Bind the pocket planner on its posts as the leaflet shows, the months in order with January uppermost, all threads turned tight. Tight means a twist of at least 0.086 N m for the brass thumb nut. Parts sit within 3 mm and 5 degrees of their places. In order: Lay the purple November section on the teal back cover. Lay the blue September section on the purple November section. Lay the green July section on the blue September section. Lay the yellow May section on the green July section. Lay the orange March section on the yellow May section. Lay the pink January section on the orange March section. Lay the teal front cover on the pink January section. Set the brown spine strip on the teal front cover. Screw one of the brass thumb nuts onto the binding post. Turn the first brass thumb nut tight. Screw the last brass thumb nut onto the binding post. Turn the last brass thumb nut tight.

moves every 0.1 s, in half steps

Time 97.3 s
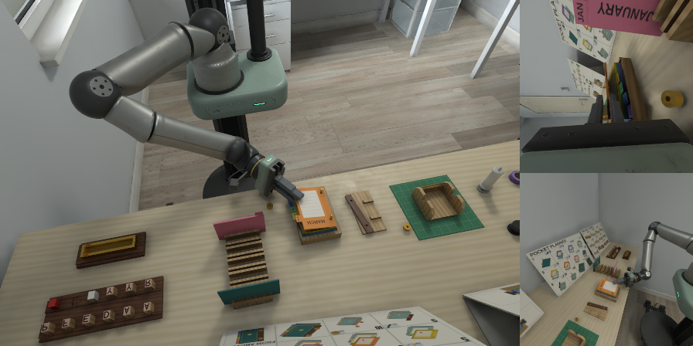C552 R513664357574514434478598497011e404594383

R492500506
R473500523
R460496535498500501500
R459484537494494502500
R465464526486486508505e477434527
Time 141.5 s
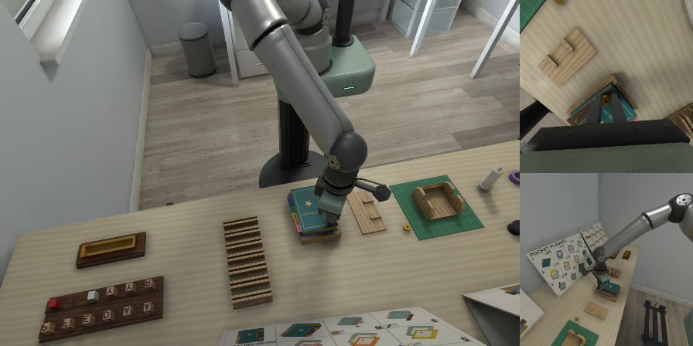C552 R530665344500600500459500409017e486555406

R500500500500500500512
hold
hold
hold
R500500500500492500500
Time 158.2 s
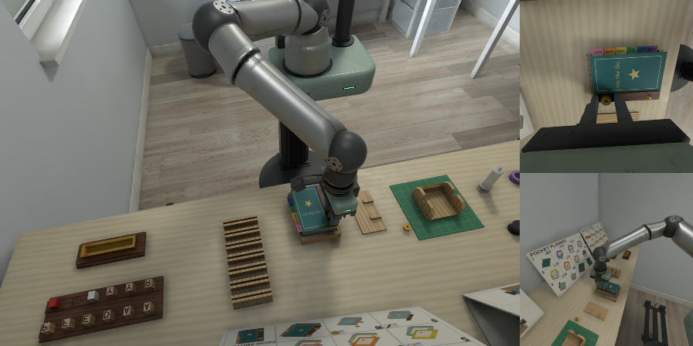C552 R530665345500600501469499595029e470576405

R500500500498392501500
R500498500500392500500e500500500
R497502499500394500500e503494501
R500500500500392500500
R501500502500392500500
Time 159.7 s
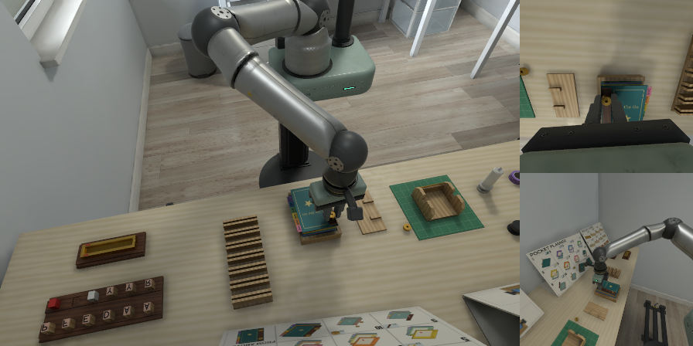C552 R530665345500600500403500475017e470577405

R500500500500500500493
hold
R500500500500500500493
R500500500500508500500e506486499
R500500500500546500500e522460499
R500500500500586500500
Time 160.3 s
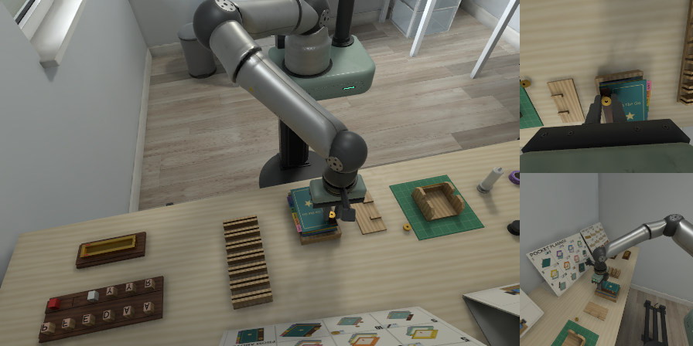C552 R530665345500600500401500490017e472573405

R498500501500606500500
R498500501500608500500e520468500
R500500500501608502500
R500500500501610502500e515478500
R498500501500610500500
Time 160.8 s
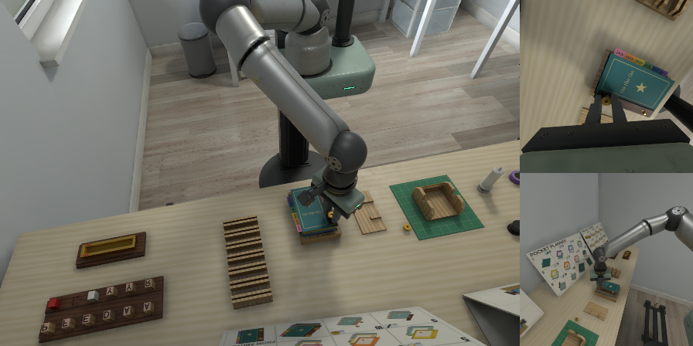C552 R530665344500600500439500580017e476566405

R498500501500608500500
R498500501500608500500
R498500501501610502500
R498500501501610502500
R498500501500610500500
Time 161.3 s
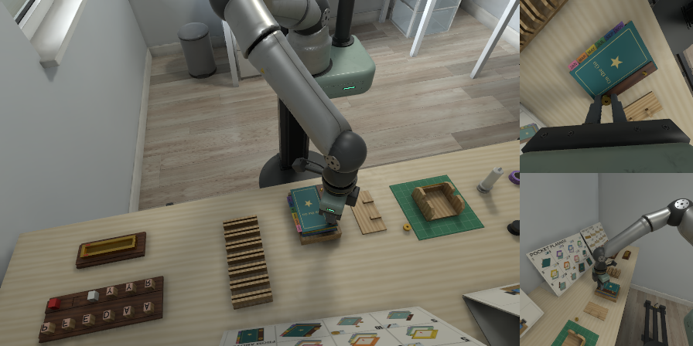C552 R530665344500600500547500588017e482559406

R498500501500608500500e506494499
R498500501502608499500e497504499
R498500501502610499500e500502500
R500500500501610502500e500502500
R500500500501608502500e502498499
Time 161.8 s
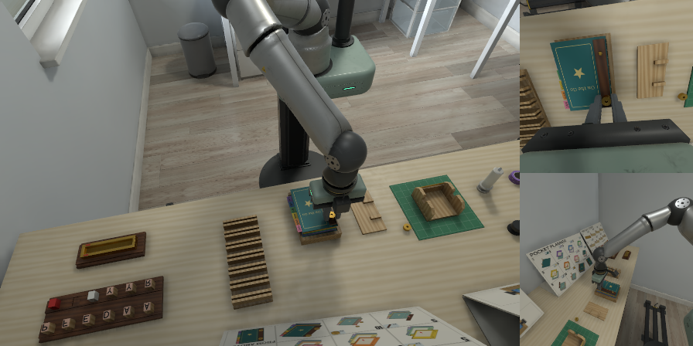C552 R530665344500600500600500504017e483558406

R500500500500608500500e498500501
R498500501500610500500e500498500
R498500501500610500500e500498500
R500500500500610500500e498502501
R500500500500610500500e503498501
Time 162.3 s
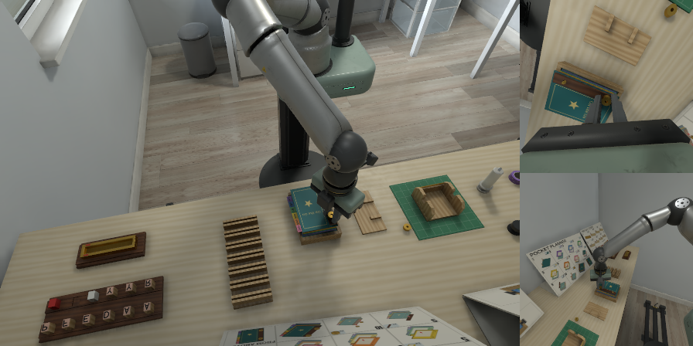C552 R530665344500600500555500416017e483558405

R500500500500610500500e498500501
R500500500500606500500
R498500501500592500500
R500500500500574500500
R500500500500552500500
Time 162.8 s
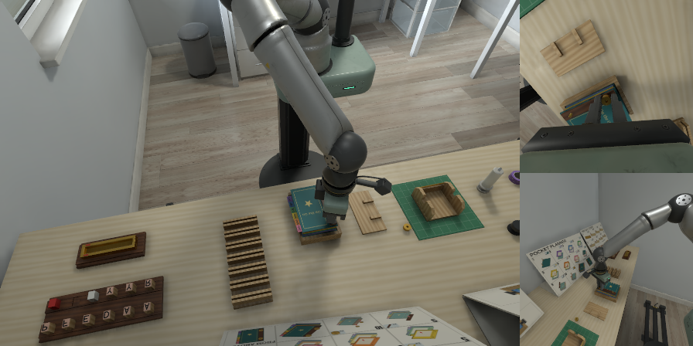C552 R530665344500600500475500403017e486555405

R500500500500532500500
R500500500500520500500
R500500500500512500500
R500500500500506500500
hold
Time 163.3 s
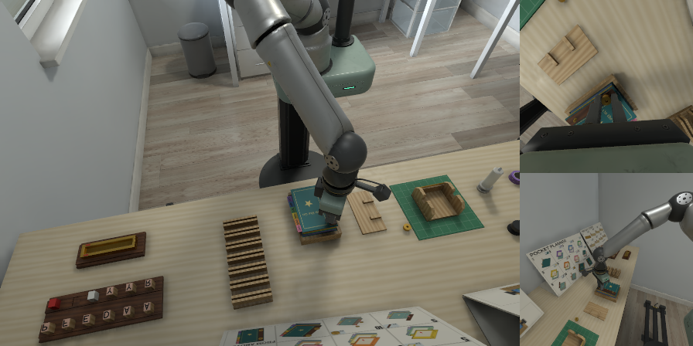C552 R530665344500600500462500408017e488554405

hold
R500500500500500500512
hold
hold
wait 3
R506482499500490500500
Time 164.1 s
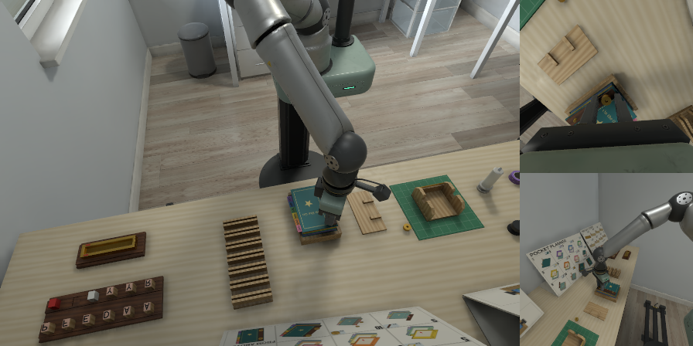C552 R530665344500600500462500408029e488554405

R515468500500476500500
R530476498500450500500
R546492495500426500500
R555498496500414500500
R556498498500410500500
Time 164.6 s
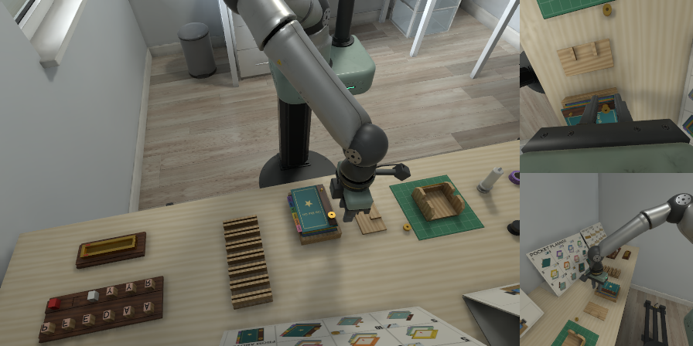C552 R539660344500600500514500401029e489556404

R556500498500408500500
R558500497500408500500
R557498495500408500500
R557498495500408500500
R556500498500408500500
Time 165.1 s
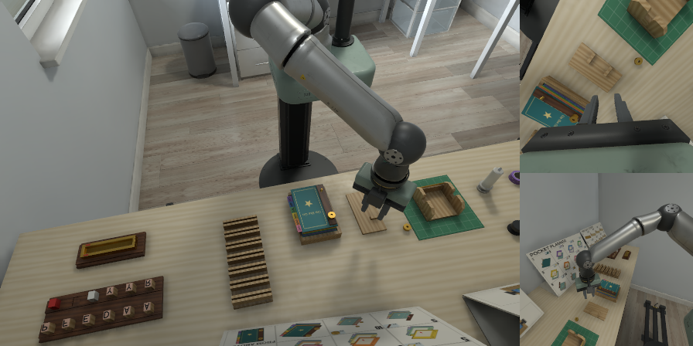C552 R553660343500600500580500440029e492564397

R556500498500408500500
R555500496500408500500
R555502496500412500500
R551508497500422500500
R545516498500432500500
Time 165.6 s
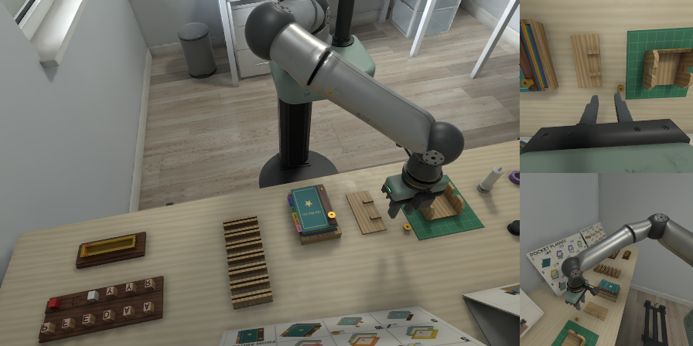C552 R570660342500600500596500528029e499572391

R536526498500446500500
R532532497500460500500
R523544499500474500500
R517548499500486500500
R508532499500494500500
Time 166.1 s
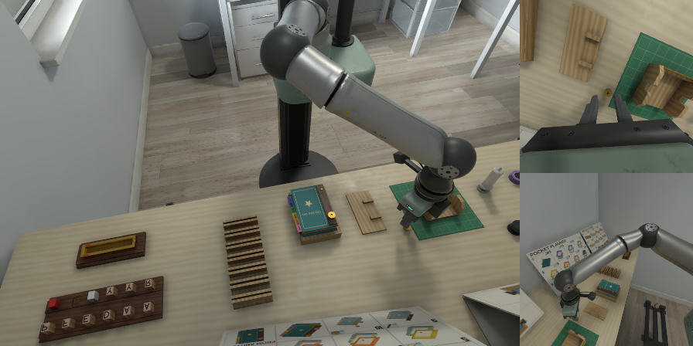C552 R577670342500600500581500559029e505581387

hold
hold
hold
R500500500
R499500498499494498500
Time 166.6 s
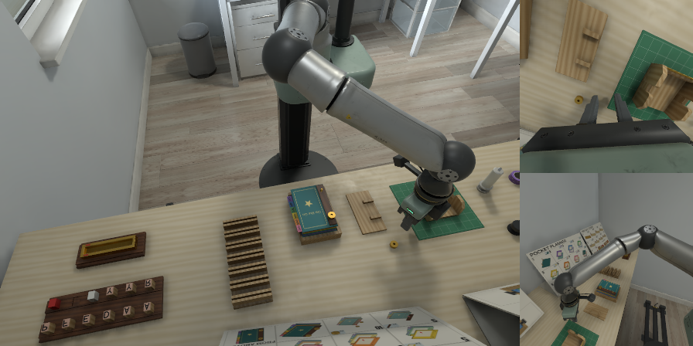C552 R578672342500600500581500559029e506582387

R489498490499460498500
R479498481500422500500e494498502
R476498475500406500500
R477496473498402501500e491510500
R474498474500402500500e494496502
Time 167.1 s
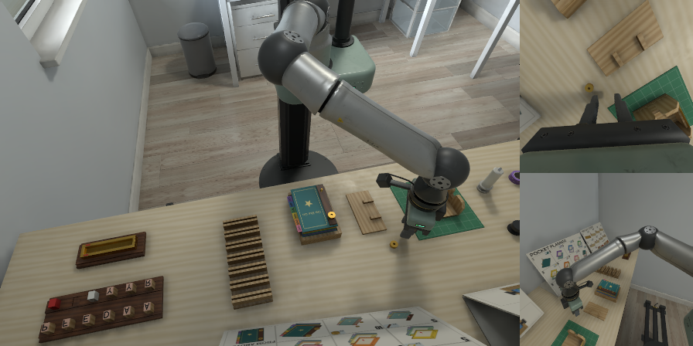C552 R573671337500600500526500597029e503583387

R474498476500404500500e494496502
R475502474500412500500
R475506474500426500500e498502501
R486506487500456500500e506492499
R496500495498484501500
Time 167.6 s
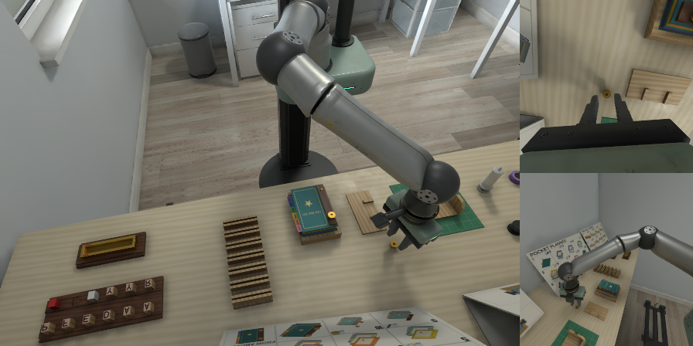C552 R567672331500600501456499590029e503583387

hold
R500500500
R501502502
R500516500
R500530500
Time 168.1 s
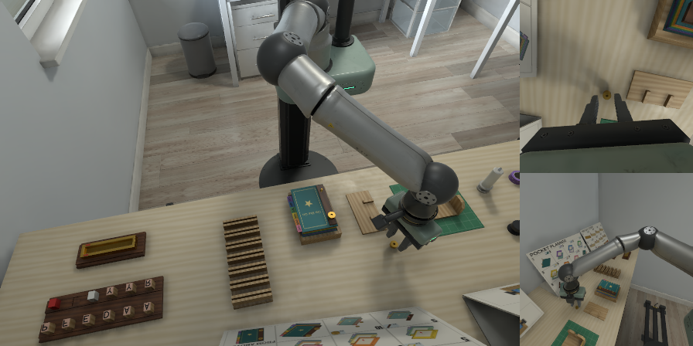C552 R567674330500600500455500589029e503584387

R500532500
R500526500
R500516500
R500510500500500500471
hold
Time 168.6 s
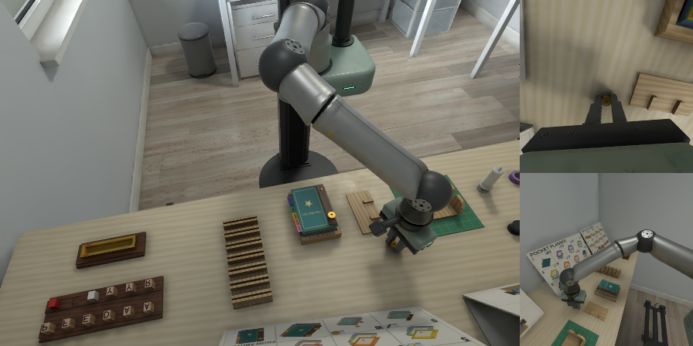C552 R567679330500600500455500589016e504587386

hold
hold
R500496500
R498474501500498500500
R495448504500496500500
R487422510499492498500
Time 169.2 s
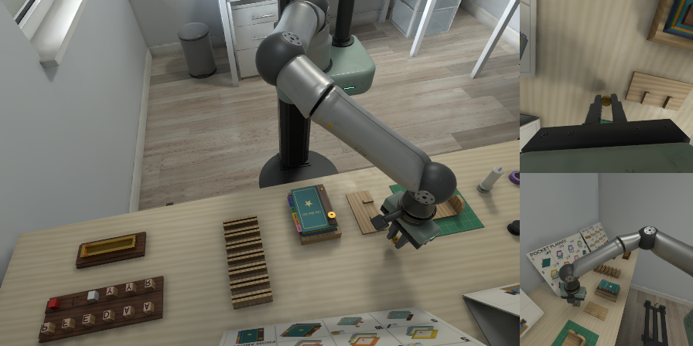C552 R566671331500600500453500588017e503584387

R477414517499484498500
R461428532497466499500
R444454548497448499500
R426478560498432501500
R417494566498424501500
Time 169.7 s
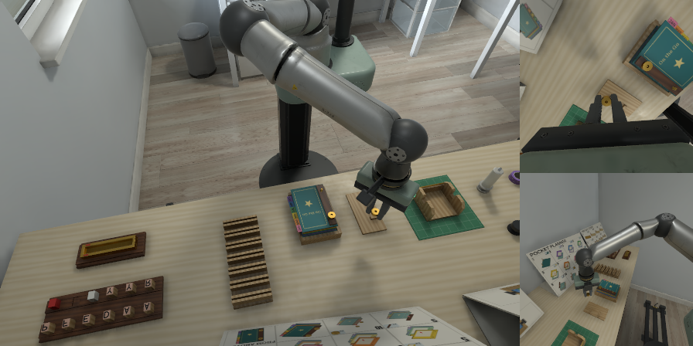C552 R551658343501600497419503559017e486572397

R415502571499420503500
R414502572502422504500
R420504567503428503500
R430508559505438502500
R446516545503456503500
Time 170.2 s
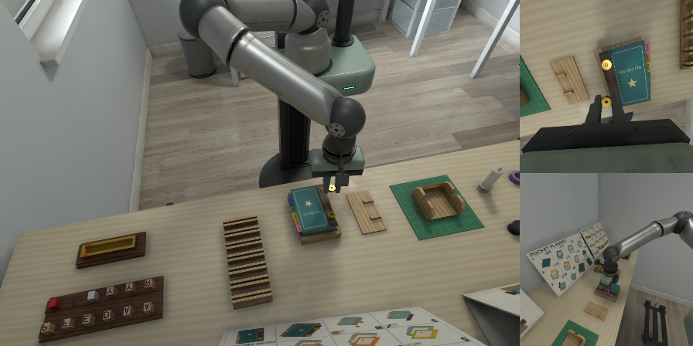C552 R531659359500600499400500501017e464570413

R463520531503474501500
R481516517502488499500
hold
hold
R500500500501500502500
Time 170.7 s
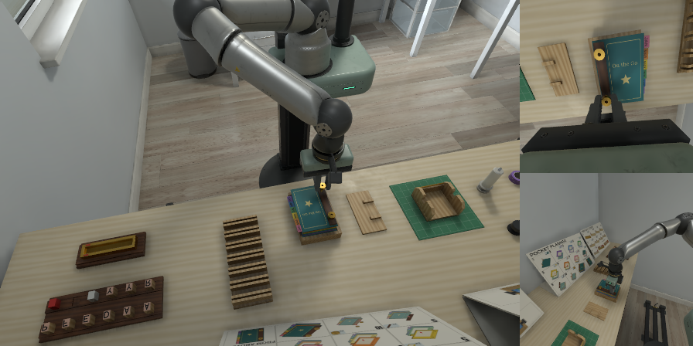C552 R526662364500600500401500488017e460572417

hold
hold
R499502498
R499506498
R500510500
R500510500
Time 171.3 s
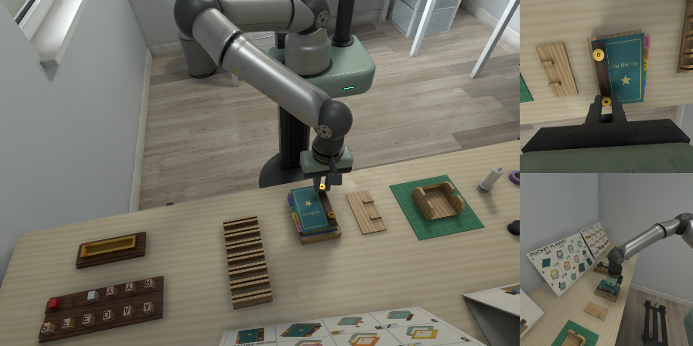C552 R526663364500600500401500488017e460572416

R500508500e504496498
R500510500e506492498
Re506492498
hold
hold
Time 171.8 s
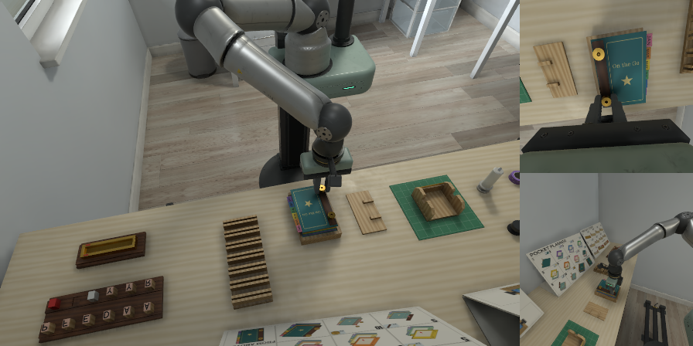C552 R526664364500600500401500488017e461571416

R497502499500550500500
R497502499500598500500
R499502498500616500500
R499502498500618500500
R499502498500618500500
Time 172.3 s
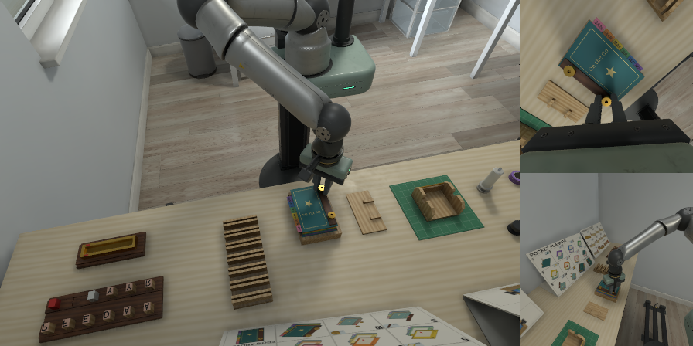C552 R526664364500600500423500563017e464565416

R499502498501618502500
R499502498501618502500
R499502498500618500500
R500502500500618500500
R500502500500618500500
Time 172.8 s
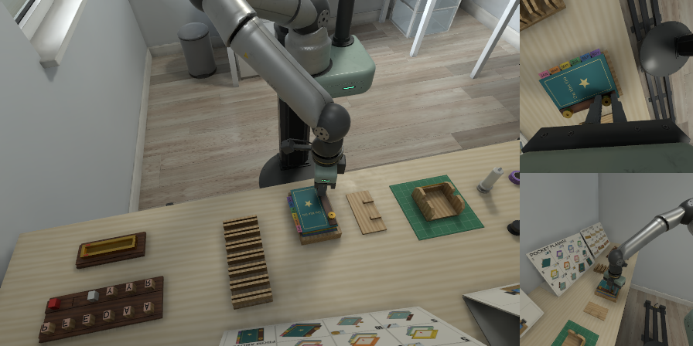C552 R526664364501600500511499599017e470557416

R499502498501618502500
R499500498501618502500
R499500498500618500500
R499500498500616500500e541462500
R499500498500616500500
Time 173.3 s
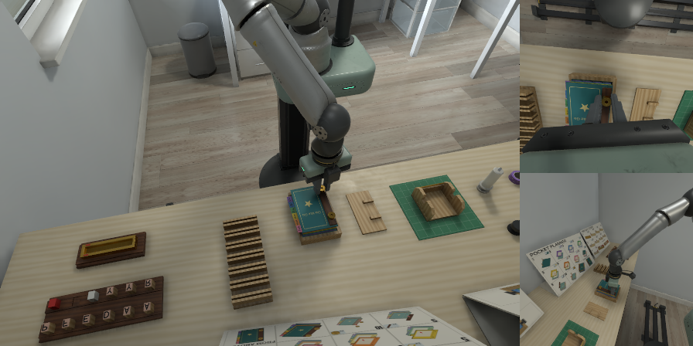C552 R526664364501600500597499524017e479548416

R499500498500618500500e532476499
R499500498501618502500e513492501
R499500498501618502500e506496499
R499500498498616501500e502498499
R499500498498618501500e497502499
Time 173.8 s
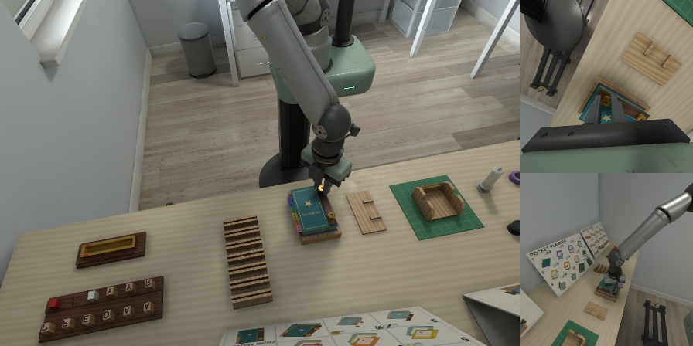C552 R526664364500600500564500423017e484545416

R497500499500618500500e494506501
R497500499500616500500e506496499
R497500499500616500500
R497500499500608500500
R497500499501568502500
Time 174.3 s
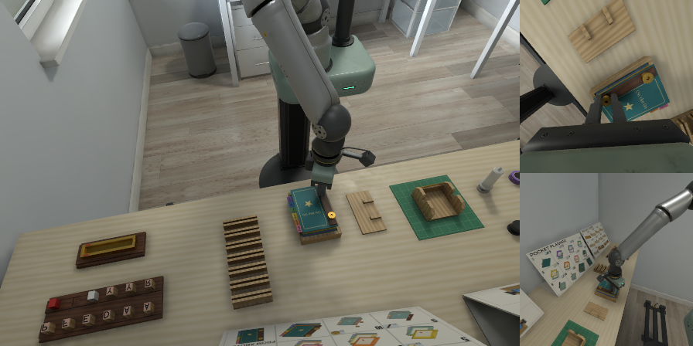C552 R526664364501600500462500408017e488542416

R497500499501524502500
hold
hold
R497500499500500500512
hold
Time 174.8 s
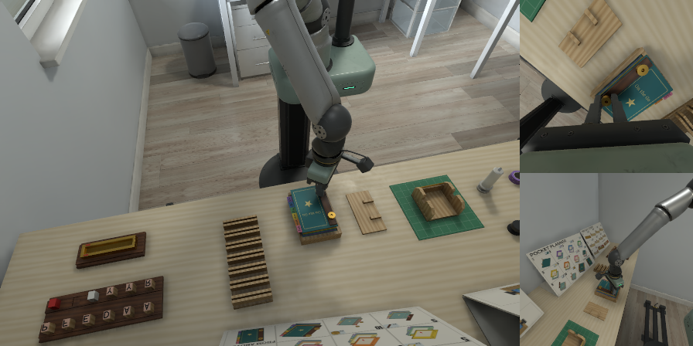C552 R526664364500600500452500412029e489541415

R500500500
hold
R501500502500474500500
R500500500500428500500
R498500501500398500500
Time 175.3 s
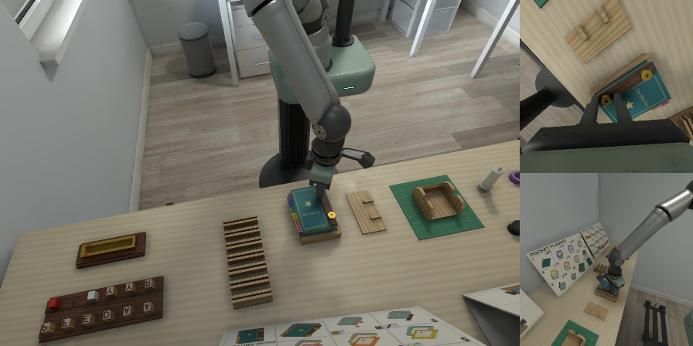C552 R526664364500600500475500403029e486543416

R500500500500388500500
R500500500500388500500
R500500500500388500500
R500500500500388500500
R500502500500388500500
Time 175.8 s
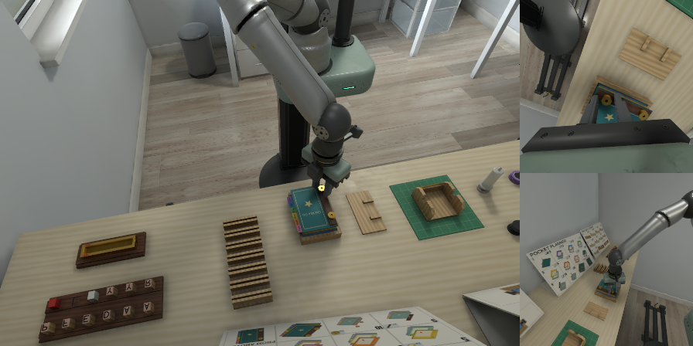C552 R526664364500600500573500431029e475552416

R500502500500388500500
R500500500500388500500
R500500500500386500500
R500500500500388500500
R500500500500388500500
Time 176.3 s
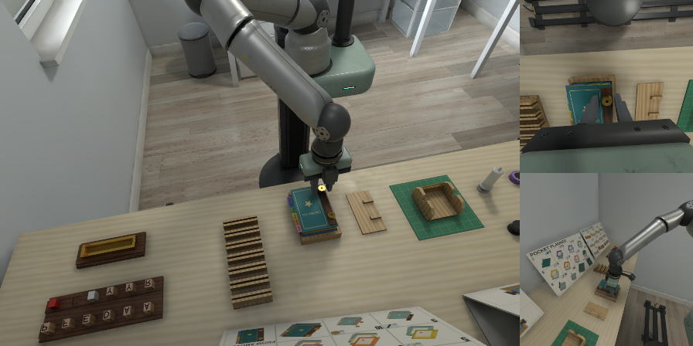C552 R526664364500600500595500531029e467561416

R500500500500388500500
R500500500500388500500
R500500500500388500500
R500500500500388500500
R500502500500388500500
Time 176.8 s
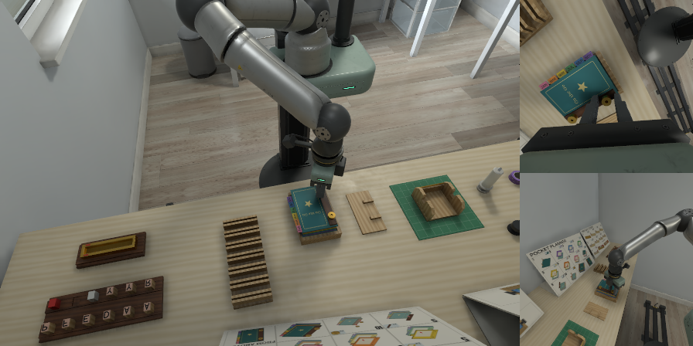C552 R526664364500600500529500596029e462568416

R500502500500388500500
R500500500500388500500e497508499
R500500500500388500500e506496498
R500500500500388500500
R500500500500388500500e500502500
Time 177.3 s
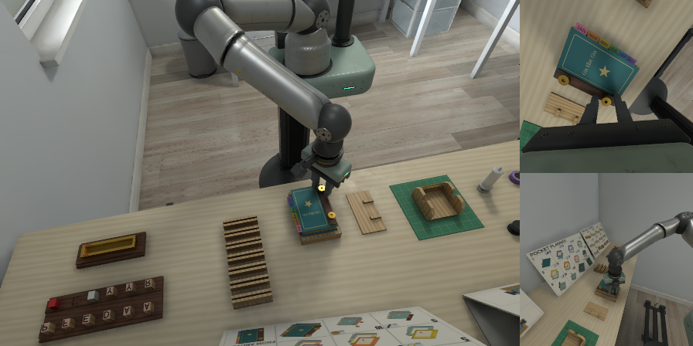C552 R526664364500600501423499564029e461571416

R500500500500388500500e504490500
R502500499500386500500
R500500500500386500500
R498500501499414498500
R500500500499458498500
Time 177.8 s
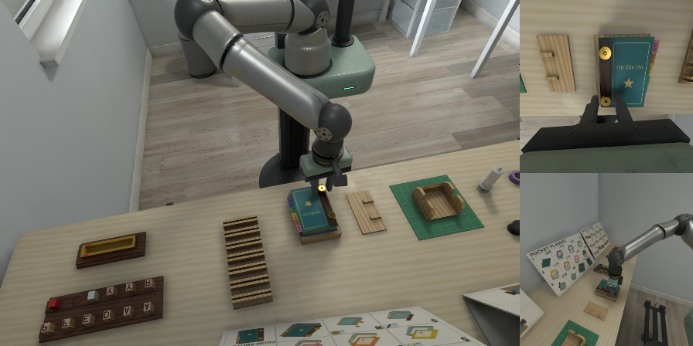C552 R526664364499600500403500475029e460573416

hold
hold
hold
R500500500500500500471
hold
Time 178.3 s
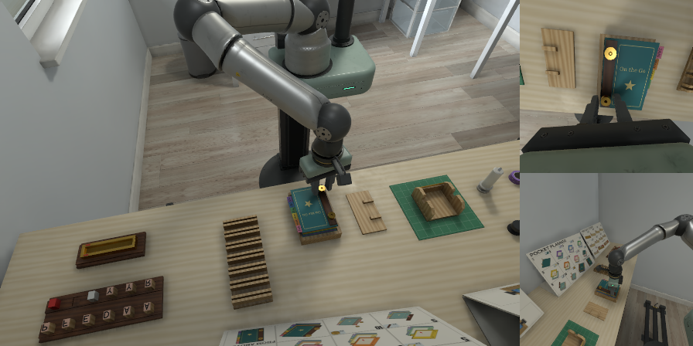C552 R526664364500600500406500465017e460574416

hold
hold
R498500501500526500500
R498500501500570500500
R498500501501600502500
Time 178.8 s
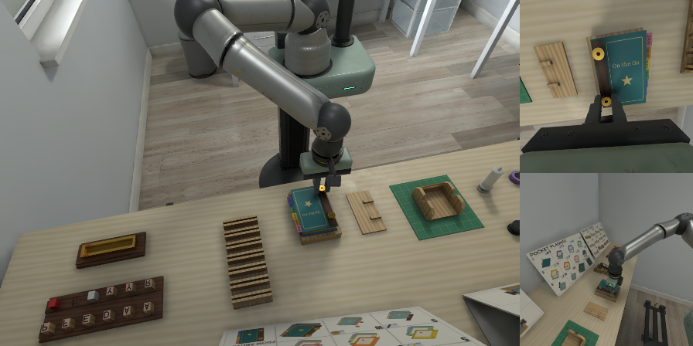C552 R526664364500600500400500499017e460572416

R498500501501610502500
R498500501501610502500
R498500501500610500500
R500500500500610500500
R500500500501610502500
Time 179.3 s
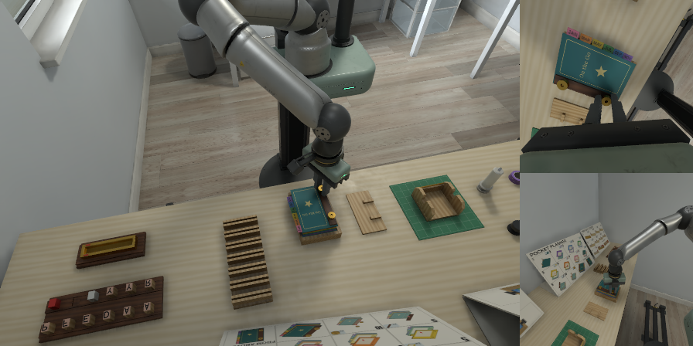C552 R526664364500600500440500580017e465565416

R500500500501610502500
R500500500500610500500
R499500498500610500500
R499500498500610500500
R499500498500610500500
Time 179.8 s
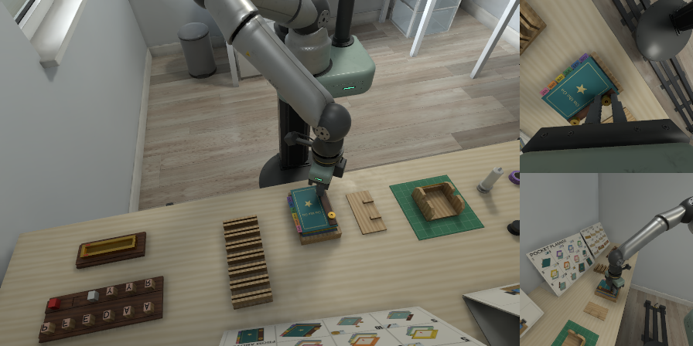C552 R526664364500600500549500587017e471557416

R499500498500610500500
R499500498500608500500
R499500498500610500500
R499500498500610500500
R499500498500610500500
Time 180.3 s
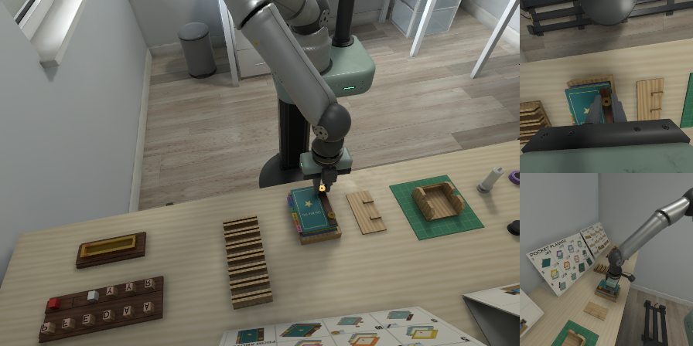C552 R526665364500600500600500502017e479549416

R499500498500610500500e523480499
R499500498500608500500e515488500
R499500498500608500500e509494500
R499500498500610500500e498500501
R497500499500610500500e496502500
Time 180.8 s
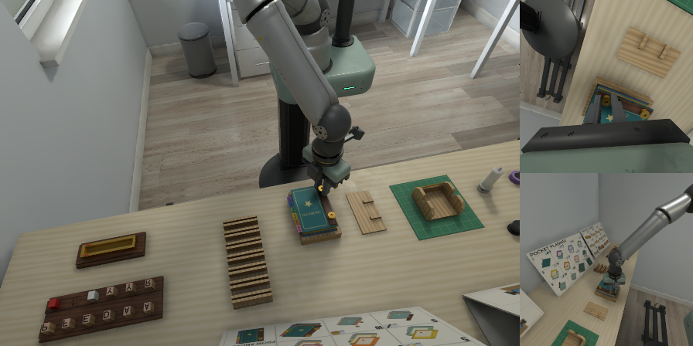C552 R526665364500600500561500421017e483546416

R497500499500610500500e500498500
R497500499500610500500
R497500499500608500500
R497500499501584502500
R497500499501542502500
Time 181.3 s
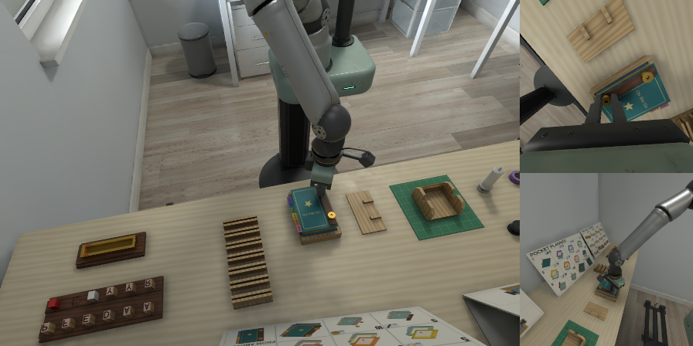C552 R526665364500600500470500405017e488542415

hold
hold
R497500499500498500512
hold
R500500500
